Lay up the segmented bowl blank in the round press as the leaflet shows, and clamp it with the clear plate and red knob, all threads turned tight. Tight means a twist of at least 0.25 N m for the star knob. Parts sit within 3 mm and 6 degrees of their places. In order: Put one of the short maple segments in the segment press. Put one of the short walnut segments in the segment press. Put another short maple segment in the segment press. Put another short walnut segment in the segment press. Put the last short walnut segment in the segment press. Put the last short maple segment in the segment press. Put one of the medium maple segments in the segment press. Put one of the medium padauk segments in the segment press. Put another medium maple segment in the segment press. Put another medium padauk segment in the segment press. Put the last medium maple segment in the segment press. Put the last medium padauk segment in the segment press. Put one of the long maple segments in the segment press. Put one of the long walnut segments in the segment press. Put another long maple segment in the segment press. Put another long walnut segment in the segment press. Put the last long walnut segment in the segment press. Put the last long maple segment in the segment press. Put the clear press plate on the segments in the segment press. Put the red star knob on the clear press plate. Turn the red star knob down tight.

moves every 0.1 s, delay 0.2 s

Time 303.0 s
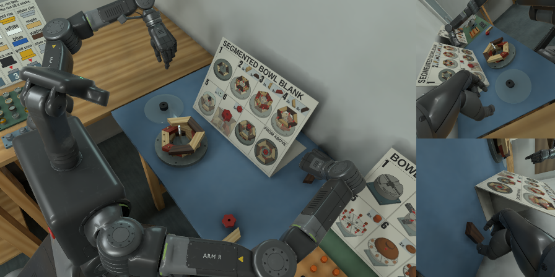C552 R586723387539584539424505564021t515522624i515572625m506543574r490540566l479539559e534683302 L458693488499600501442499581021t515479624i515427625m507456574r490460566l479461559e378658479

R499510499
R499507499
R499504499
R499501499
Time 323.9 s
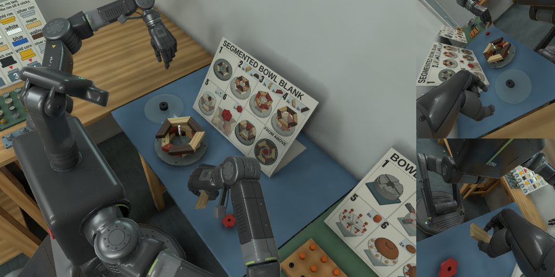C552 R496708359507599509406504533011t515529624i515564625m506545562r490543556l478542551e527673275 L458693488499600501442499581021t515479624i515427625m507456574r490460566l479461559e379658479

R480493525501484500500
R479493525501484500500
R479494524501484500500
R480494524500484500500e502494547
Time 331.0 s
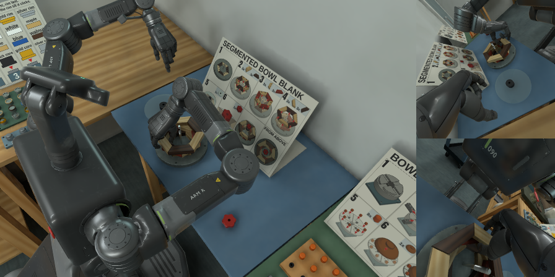C552 R463716412495599510418502443020t514523624i515571625m507544574r490540565l478539559e519676357 L458693489499600501442499581057t515497626i518407627m504443610r490460566l479461559e378659479

hold
hold
R499493498t501499501i500501500 L499500496500498500500t500495501i501505500m500506499
R499486498e498489502 L499502493500495500500t500489502i501511501m500512500
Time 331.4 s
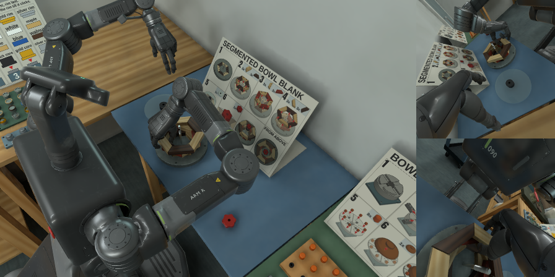C552 R463716412495599510418502443020t514523624i515571625m507544574r490540566l478539559e519676357 L458693489499600501442499581096t515512623i523396625m506395626r490460566l479461559e378659479

R497479496 L499505490500493500500t500486501i500510500m500512500
R496474494 L498507488500490500500t500487500m500512500
R494470488500502500500 L498510485500488500500t500490500i500506499m500512500
R494469483499505500500 L498510483500486499500t500489500i500510500m500512500
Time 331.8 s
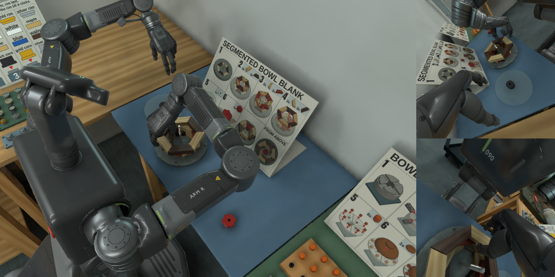C552 R462711411495599510418502443021t515522625i515572625m507544574r490540566l478539559e519672357 L458694487499600500437499578081t515502625i524407627m506405625r490460566l479461559e376659479

R502479480499510499500e511487482 L498510482501485499500t500495500i500511500m500505500
R511490479499514500500 L499510482501485500500t500497500i500504500m500505500
R517497478499516500500 L499510482500485500500t500497500i500504500
R518499478499516500500 L500510482500485499500m500503500
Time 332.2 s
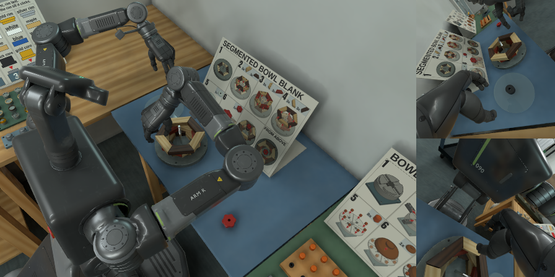C552 R461700406496599510414502449021t515522625i515572625m507544574r490540566l478539559e521667353 L457699481499600501423499564056t515489625i524417626m506418625r490460566l479461559e367662478

R517500479498516500500e513498467 L498511483500485499500t500496500
R516499480498516500500 L498511484500485500500t500496500i500502500m500503500
R516498480499516500500 L498511484500486500500t500499500i500501500m500501500
R517499480499516500500 L498515485500487500500
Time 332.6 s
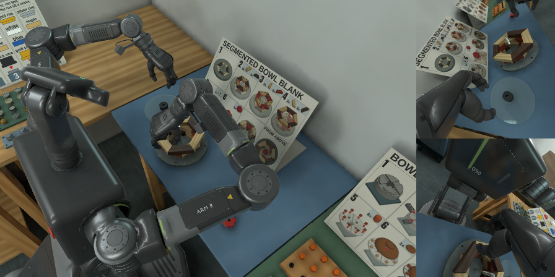C552 R469700397499600509404501471021t515522625i515572625m507544574r490540566l478539559e529667338 L457704473499600501411499545050t515486625i523421626m506421625r490460566l479461559e361665476

R518499480499516500500 L499518487500490500500m500499500
R517499480499515500500 L499520491500493500500
R517499480499515500500e504498464 L499520495500496500500
R517499480499516500500 L498517497
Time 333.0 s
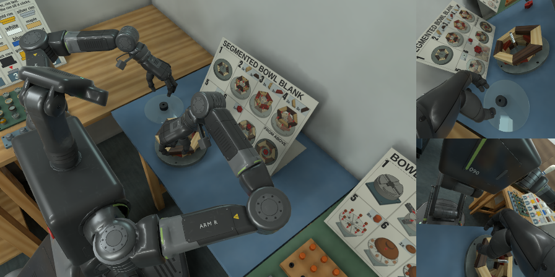C552 R476699389501600507400501494021t515522625i515572625m507544574r490540566l478539559e533667324 L456711468499600500404499528048t515485625i523422626m506422625r490460566l479461559e357667475

R517499480499516501500 L499511498
R517499480499516501500 L500506499
R518499479498516501500
R518499480499515500500e495498465
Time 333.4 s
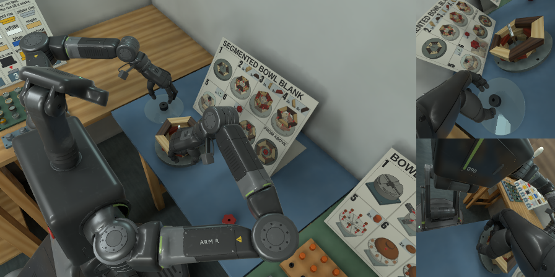C552 R483699381502600505401501517021t515522625i515572625m507544574r490540566l478539559e534667308 L456718467499600500403499525048t515485625i523422626m506422625r490460566l479461559e356669475

R518499480499515500500 L499499499
R517499479499516500500
R517500479499516501500
R516500479499516501500
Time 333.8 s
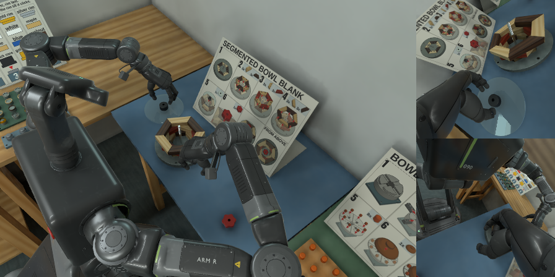C552 R491699373502600503408500539021t515522625i515572625m507544574r490540566l478539559e533667293 L456719467499600500403499525048t515485625i523422626m506422625r490460566l479461559e356669475

R516500480499515501500
R516499480499514501500
R515499483499513500500
R513499486499512500500
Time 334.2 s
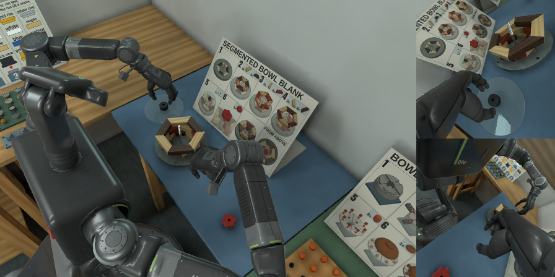C552 R498700365501600501419500559021t515522625i515572625m507544574r490540566l478539559e528669278 L456719467499600500403499525048t515485625i523422626m506422625r490460566l479461559e356669475

R511499489499510500500
R508499491500507501500
R506499493500505500500
R504499495500504500500
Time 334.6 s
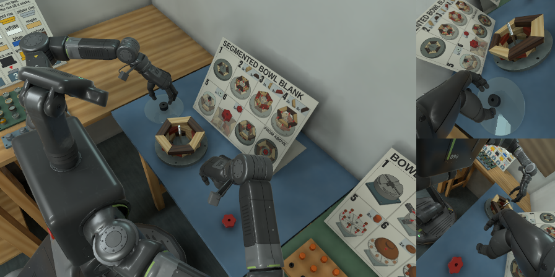C552 R504699359500600500431500572021t515522625i515572625m507544574r490540566l478539559e524670269 L456719467499600500403499525048t515485625i523422626m506422625r490460566l479461559e356669475

hold
hold
hold
hold
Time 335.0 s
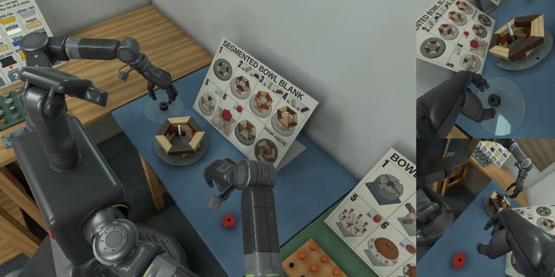C552 R506699357500600500435500576021t515522625i515572625m507544574r490540566l478539559e522670266 L456719467499600500403499525048t515485625i523422626m506422625r490460566l479461559e356669475

hold
R500499500
hold
hold
R499500500
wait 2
L500501499
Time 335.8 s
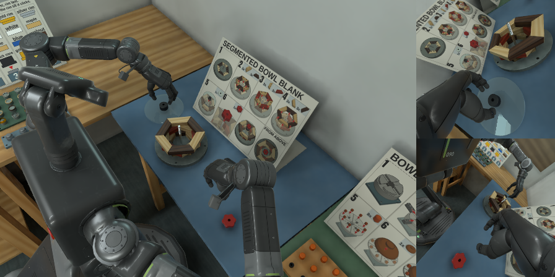C552 R506699357500600500435500576021t515522625i515572625m507544574r490540566l478539559e522670266 L456719467499600500403499525048t515485625i523422626m506422625r490460566l479461559e356669475

L500504499
L500507499
L499509500
L499509500
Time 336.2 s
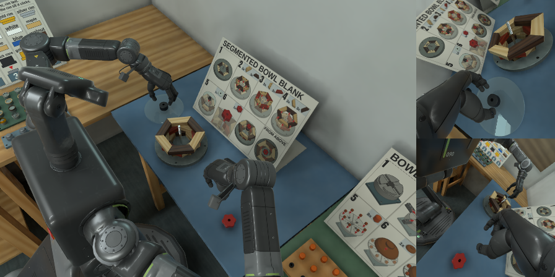C552 R506700357500600500435500576021t515522625i515572625m507544574r490540566l478539559e522670266 L456720466499600500403499525048t515485625i523422626m506422625r490460566l479461559e356669475

L499509500
L499508499
L500506499
L500504499
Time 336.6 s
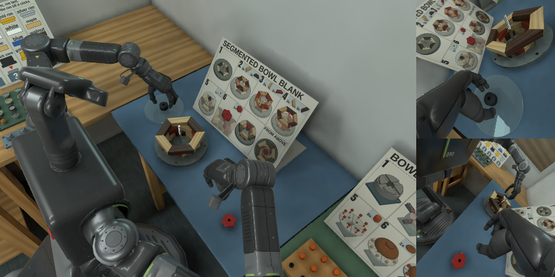C552 R506700357500600500435500576021t515522625i515572625m507544574r490540566l478539559e522670266 L456724467499600500403499525048t515485625i523422626m506422625r490460566l479461559e356670475

L500503500
hold
hold
hold
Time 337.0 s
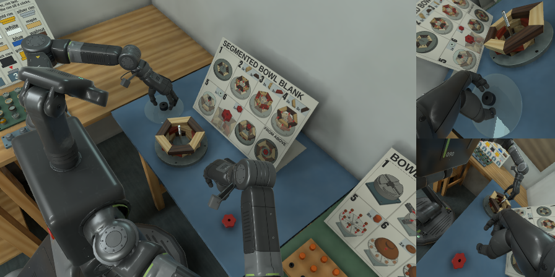C552 R506700357500600500435500576021t515522625i515572625m507544574r490540566l478539559e522670266 L456726467499600500403499525048t515485625i523422626m506422625r490460566l479461559e356670475

Lt500495500i500506500m500505500
hold
Lt500495500i500506500m500505500
Lt500495500i500506500m500505500
Lt500495500i500506500m500505500
Lt500495500i500506500m500505500
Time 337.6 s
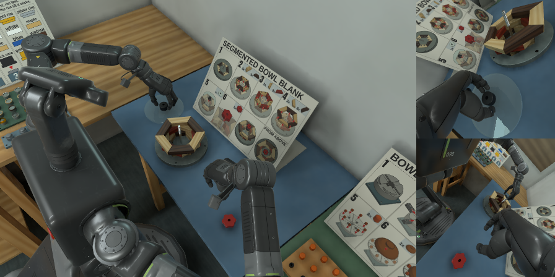C552 R506700357500600500435500576021t515522625i515572625m507544574r490540566l478539559e522670266 L456726467499600500403499525039t515481625i523427626m506426625r490460566l479461559e356670475

Lt500495500i500502500m500505500
Lt500495499i500504499m500502499
Lt501484496i499509497m500507497r500500498l500499498
Lt502474492i498514496m500511495r500500497l501500497
Lt503471490i498515495m500513495r500500497l501499497
Li498516495m499514495r500500497l501499498
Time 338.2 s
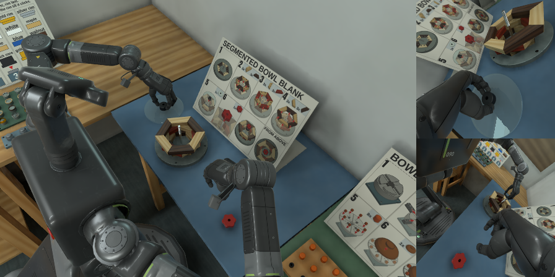C552 R506700357500600500435500576021t515522625i515572625m507544574r490540566l478539559e522670266 L456726467499600500403499525027t515475625i524434626m506432625r490460565l478461559e356670475

Lr500500497l500500498
Lr500500497l500500498
Lt502472490r500500497l500500498
L500497499
L500492499r500499497l500499498
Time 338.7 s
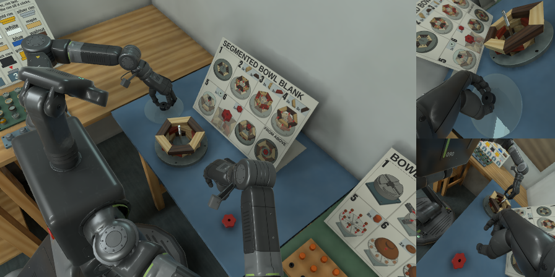C552 R506700357500600500435500576021t515522625i515572625m507544574r490540566l478539559e522670266 L456727467499600500403499525025t516474624i524435625m505433625r490460560l479460555e356670475

L500486499
R500499499 L500482500e499494500
L500476500r499499499l500499499
L500470500
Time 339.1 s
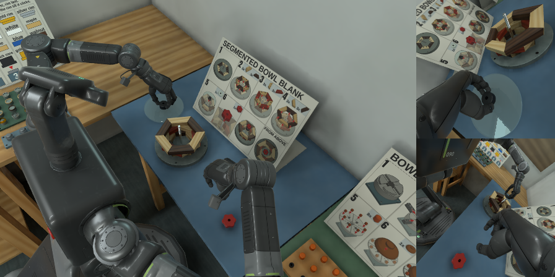C552 R506700357500600500435500576021t515522625i515572625m507544574r490540566l478539559e522670266 L456724466499600500403499525025t515474624i524434625m505432625r490459557l479459552e356670475

L500467499
L501466498r500498499
L502465495
L503467491
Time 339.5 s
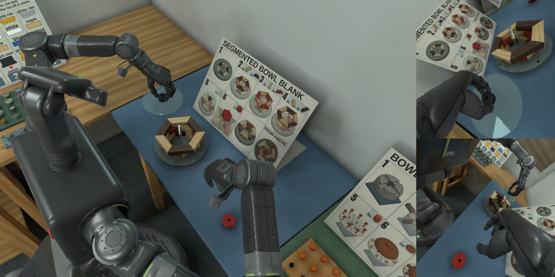C552 R506700357500600500435500576021t515522625i515572625m507544574r490540566l478539559e522670266 L456713467499600500403499525025t515474624i524435625m505432625r490458556l478458551e356667475

L506471485e508486501
L509478479
L511483473
L512489469
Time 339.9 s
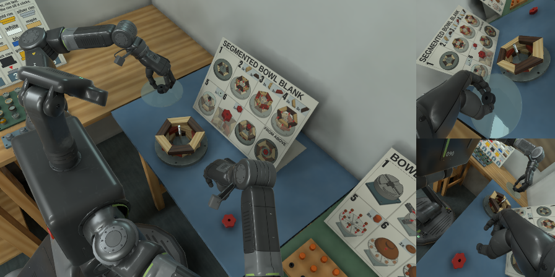C552 R506699357500600500435500576021t515522625i515572625m507544574r490540566l478539559e522670266 L457700463499600500403499525025t515474624i524435625m505432625r490457556l478458551e358663475

L513492467
L512495467
L512496466e519485501
Re500499500 L512498466
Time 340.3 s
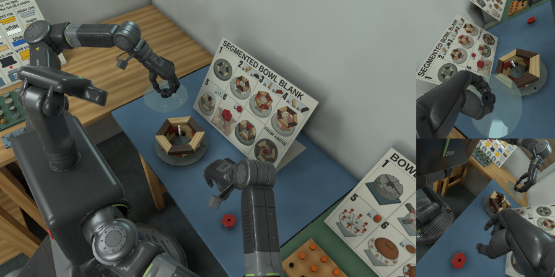C552 R506700357500600500435500576021t515522625i515572625m507544574r490540566l478539559e522670266 L462695451499600500403499525025t515474624i524435625m505432625r490457556l478458551e365658477

L512499467
L512498468
L511499469
L511497472
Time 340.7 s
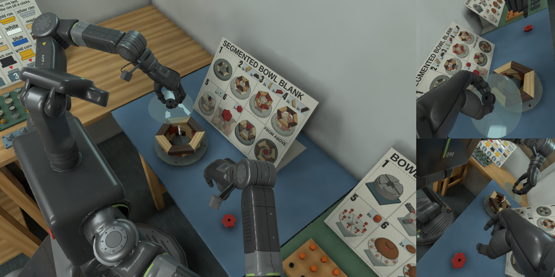C552 R506699357500600500435500576021t515522625i515572625m507544574r490540566l478539559e522669266 L468695437499600501403499525025t515474624i524435625m505432625r490457556l478458551e375651477

L511498475
L509499479
L506501484
L503504489e509494497
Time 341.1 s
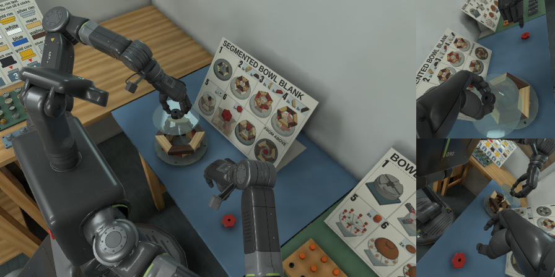C552 R506700357500600500435500576021t515522625i515572625m507544574r490540566l478539559e522669266 L473694426499600501403499525025t515474624i524435625m505432625r490457556l478458551e385646476

L501506494
L500505498
L499501500
hold
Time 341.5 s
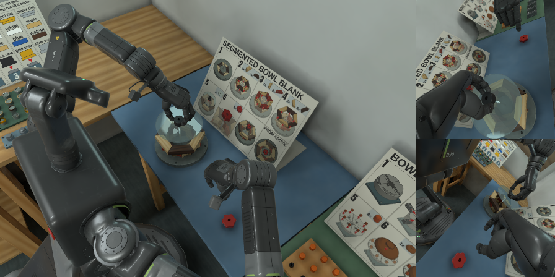C552 R506700357500600500435500576021t515522625i515572625m507544574r490540566l478539559e522670266 L476697421499600501403499525025t515474624i524435625m505432625r490457556l478458551e390644475

L499499500
L499499500
hold
hold
hold
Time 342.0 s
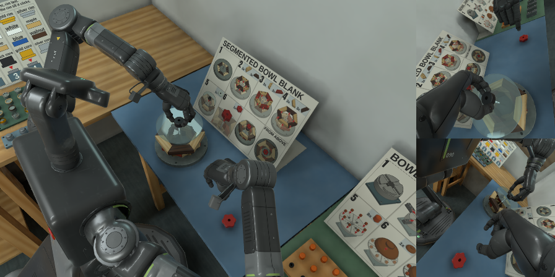C552 R506700357500600500435500576021t515522625i515572625m507544574r490540566l478539559e522670266 L476697421499600500403499525025t515474624i524435625m505432625r490457556l478458551e391645475

hold
L498498501
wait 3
L499499499
L498500499501500499500
L498500499
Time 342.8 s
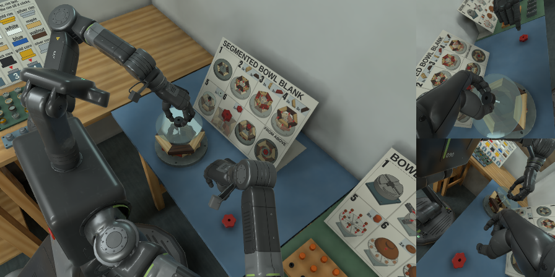C552 R506700357500600500435500576021t515522625i515572625m507544574r490540566l478539559e522670266 L475697421499600500403499525025t515474624i524435625m505432625r490457556l478458551e390645475

L498500499
L499500499
L499500500
L499500500
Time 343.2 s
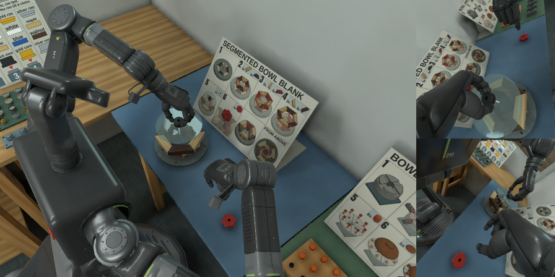C552 R506700357500600500435500576021t515522625i515572625m507544574r490540566l478539559e522670266 L475698421500600501403500525025t515474624i524435625m505432625r490457556l478458551e390645475

L499501500
L499501500
L499501500
L499502500
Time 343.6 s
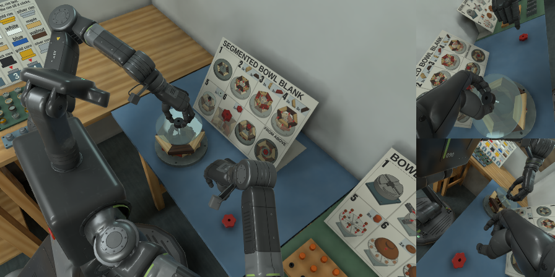C552 R506700357500600500435500576021t515522625i515572625m507544574r490540566l478539559e522670266 L475699421500600501403499525025t515474624i524435625m505432625r490457556l478458551e390645475

L499503500t503472490i497516495m501515494
L499503500
L499503500
L499503500
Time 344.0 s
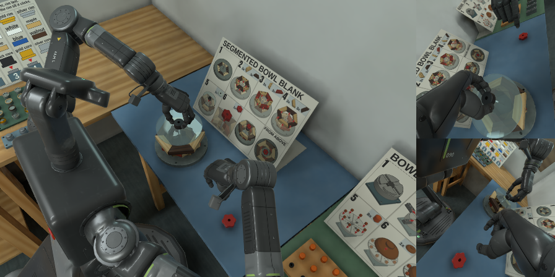C552 R506700357500600500435500576021t515522625i515572625m507544574r490540566l478539559e522670266 L475700421500600501403499525025t515474624i524435625m506432625r490457556l478458551e390646476

L499504500
L500504499
L499504499
L499504500
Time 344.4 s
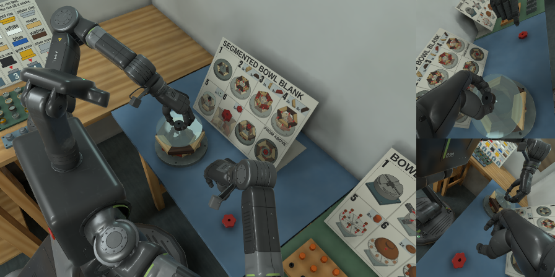C552 R506700357500600500435500576021t515522625i515572625m507544574r490540566l478539559e522670266 L475702421500600501403499525025t515474624i524435626m507432625r490457556l478458551e391647476

L499504500
L499504500
L499504500
L499503500
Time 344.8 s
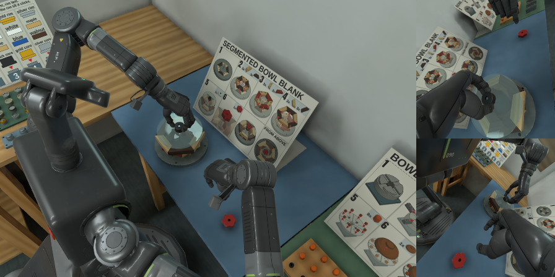C552 R506700357500600500435500576021t515522625i515572625m507544574r490540566l478539559e522670266 L475704421500600501403499525025t515474624i524435626m507432625r490457556l478458551e391648476

L499503500
L499503500t504472490
L498503499
L499502499
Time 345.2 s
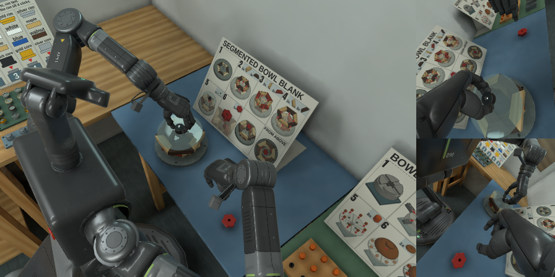C552 R506700357500600500435500576021t515522625i515572625m507544574r490540566l478539559e522670266 L475707421500600501403499525025t515474624i524435626m507432625r490457556l478458551e392649477

L499501500
L499501500
L499501500
L499501500
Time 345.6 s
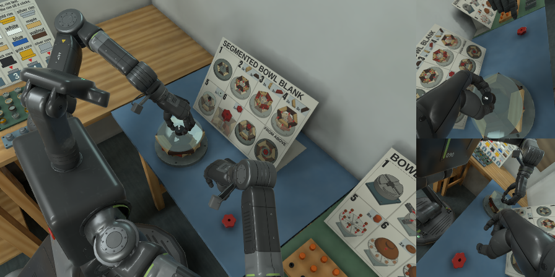C552 R506700357500600500435500576021t515522625i515572625m507544574r490540566l478539559e522670266 L475708421500600501403499525025t516474624i524435626m507433625r490457556l478458551e392649477

L499501500
hold
hold
L499499500
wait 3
L499499500
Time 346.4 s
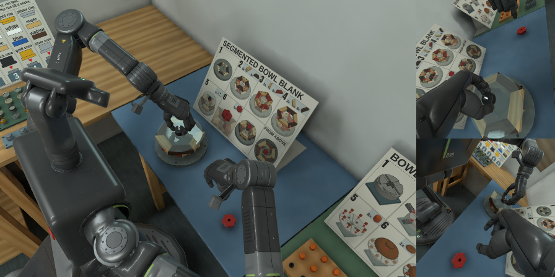C552 R506700357500600500435500576021t515522625i515572625m507544574r490540566l478539559e522670266 L475709421500600501403499525025t516474624i524435626m507433625r490457556l478458551e392650477

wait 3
Lt503479494i498511497m499510497
Lt501494499i499503499m500503499
Lt500501500i500499500m500499500
Lt500501500i500499500m500499500
Lt500501500i500498500m500498500
Lt500502500i500498500m500498500
Lt500505500i500493500m500494500r500501502l500501501
Lt500509500i500489500m500490500r500502504l501502503
Lt499507500m500493500r500503505l500502506
Li499496500r500501506
Lm499500500l500500502
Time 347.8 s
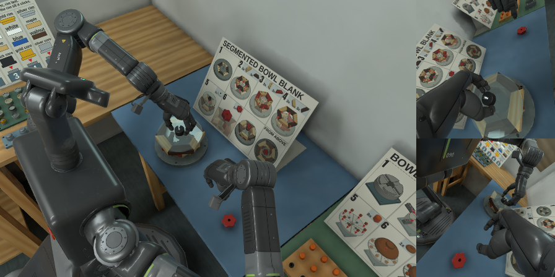C552 R506700357500600500435500576021t515522625i515572625m507544574r490540566l478539559e522670266 L475709421500600501403499525041t516481625i524426626m507425626r490458558l478459552e392650477

Lr500500504l501500502
Lr500500502
Lt500499500r500500502
Lr500500501l500500502
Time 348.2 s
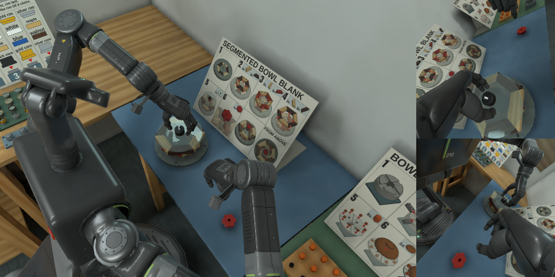C552 R506700357500600500435500576021t515522625i515572625m507544574r490540566l478539559e522670266 L475708421500600501403499525049t515485625i524422626m506421626r490459563l478460557e392650477

hold
Ll500500501
Rt500497500i500502500 L499498500
R500501499500502500500t500492500i500508500 L499494499
R502503497500505500500t500491500i500508500 L499487499
R504505495500508500500i500506500 L499478499
R505507494500510500500 L499473503500501500500
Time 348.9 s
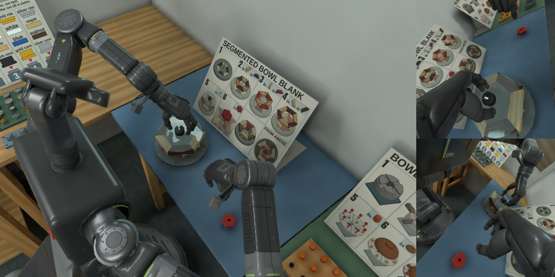C552 R506700357500600500436500577026t515519625i515575625m507544574r490540566l478539559e522670266 L475708421500600501403499525048t515485625i523422626m506421626r490460566l479461560e392649477

R505509493500513500500 L495473516500505500500
R505511493500515500500 L491478530500509500500
R506511492500516500500 L489487541500511500500
R507511492500516499500 L489495546500513500500e472519504
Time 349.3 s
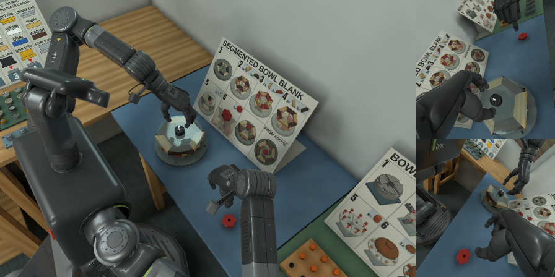C552 R509703355499600500448499585035t515513625i515581625m507544574r490540566l478539559e519671261 L475698423500600501404499528048t515485625i523422626m506421626r490460566l479461560e388647476

R507511491500515499500 L489498547500514500500
R507511491500515500500 L489498547500514501500
R507510492500515500500 L488498546500514501500
R506512493500514500500 L488498545500514500500e491510501
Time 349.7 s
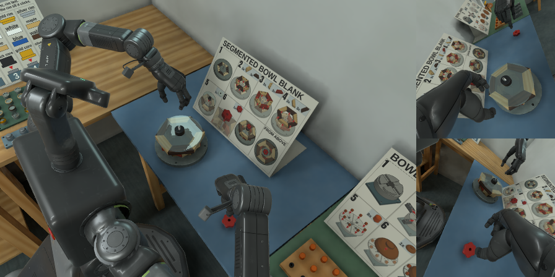C552 R512708351500600500468500595035t515512625i515581625m507544574r490540566l478539559e513673254 L470695441500600501410500544048t515485625i523422626m506421626r490460566l479461560e376655478

R504516494500511500500 L488498545500514500500
R502519495500508500500 L488498545500513500500
R502520497500505500500 L488498545501513501500
R502516499 L490496543501513501500e508499500
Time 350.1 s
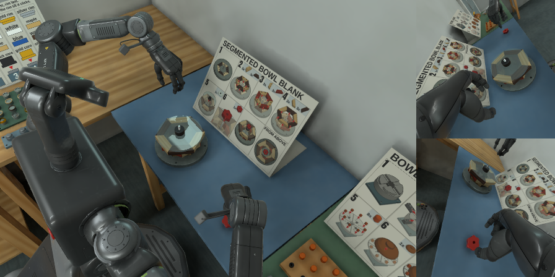C552 R514714348499600500488500599035t515512625i515581625m507544574r490540566l478539559e508673248 L465694460500600500421500561048t515485625i523422626m506421626r490460566l479461560e372660478

R501511499500501499500 L491497538501512501500
R500506499 L492498533500510500500
L493498526500508500500
L494499521501506501500
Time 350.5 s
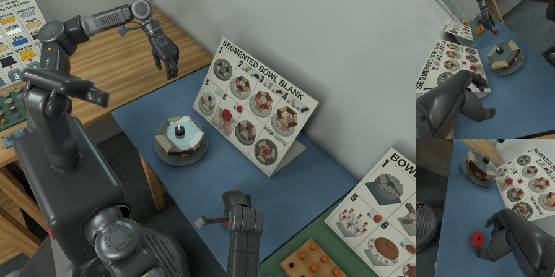C552 R515721347499600500492500600035t515512625i515581625m507544574r490540566l478539559e506675247 L461693476500600500432499573048t515485625i523422626m506421626r490460566l479461560e375661479

L496498515501504501500
L498498510501503500500
hold
hold
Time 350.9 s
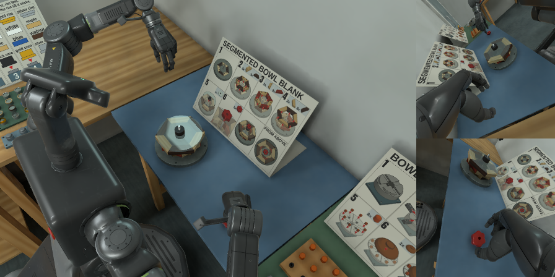C552 R515722347500600500493500600035t515512625i515581625m507544574r490540566l478539559e506675247 L458693487499600500440499580048t515485625i523422626m506421626r490460566l479461560e378661479

L499499499
hold
R499500500
R499502500
R499505499
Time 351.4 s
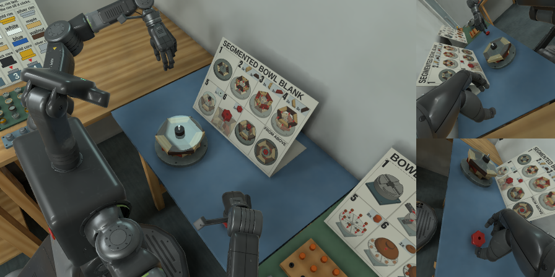C552 R515722347500600500493500600035t515512625i515581625m507544574r490540566l478539559e506675247 L458693489499600501442499581048t515485625i523422626m506421626r490460566l479461560e379661479

R500508499
R500510499
R500510500
R499508500
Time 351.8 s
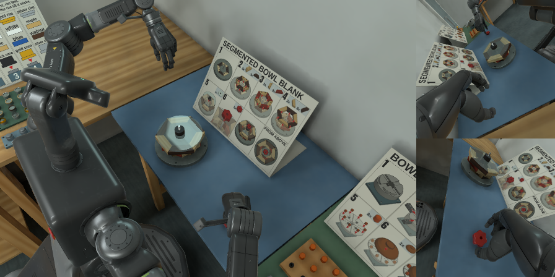C552 R515724347500600500493500600035t515512625i515581625m507544574r490540566l478539559e506675247 L458693489499600501442499581048t515485625i523422626m506421626r490460566l479461560e379661480

R500506500
R500503499
R500501499
hold
